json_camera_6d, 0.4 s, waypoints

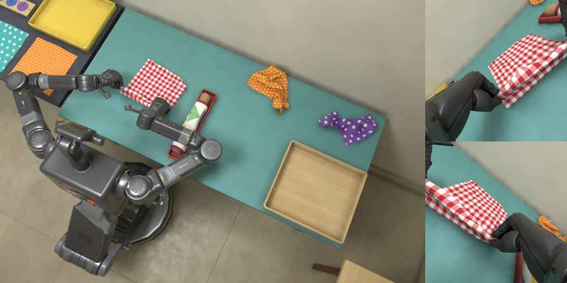R -258 -153 1664, -3 20 98, 41 -89 20, 0, tips 15 38 126, 22 50 126, 4 48 126, -13 47 122, -28 49 109. L -457 -272 1698, 7 26 96, -64 75 -16, 0, tips 15 -41 125, 22 -51 126, 4 -47 125, -12 -47 121, -28 -49 109. Base. Camera 1626, 1 -28 -96
{"right": {"position": [-0.258, -0.153, 1.664], "rotation": [-0.913, -0.404, 0.055, 0.407, -0.892, 0.199], "gripper": 0.000, "thumb": [0.015, 0.038, 0.126], "index": [0.022, 0.050, 0.126], "middle": [0.004, 0.048, 0.126], "ring": [-0.013, 0.047, 0.122], "little": [-0.028, 0.049, 0.109]}, "left": {"position": [-0.457, -0.272, 1.698], "rotation": [0.762, 0.608, -0.221, -0.643, 0.749, -0.158], "gripper": 0.000, "thumb": [0.015, -0.041, 0.125], "index": [0.022, -0.051, 0.126], "middle": [0.004, -0.047, 0.125], "ring": [-0.012, -0.047, 0.121], "little": [-0.028, -0.049, 0.109]}, "base": [0.000, 0.000, 0.000]}

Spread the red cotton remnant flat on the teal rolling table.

{"right": {"position": [-0.245, -0.169, 1.665], "rotation": [-0.894, -0.442, 0.067, 0.446, -0.870, 0.213], "gripper": 0.000, "thumb": [0.016, 0.056, 0.120], "index": [0.020, 0.040, 0.122], "middle": [0.004, 0.044, 0.124], "ring": [-0.013, 0.047, 0.122], "little": [-0.028, 0.049, 0.109]}, "left": {"position": [-0.438, -0.296, 1.701], "rotation": [0.733, 0.640, -0.231, -0.678, 0.716, -0.169], "gripper": 0.000, "thumb": [0.016, -0.053, 0.121], "index": [0.021, -0.043, 0.123], "middle": [0.005, -0.044, 0.124], "ring": [-0.012, -0.046, 0.121], "little": [-0.028, -0.049, 0.109]}, "base": [0.000, 0.000, 0.000]}
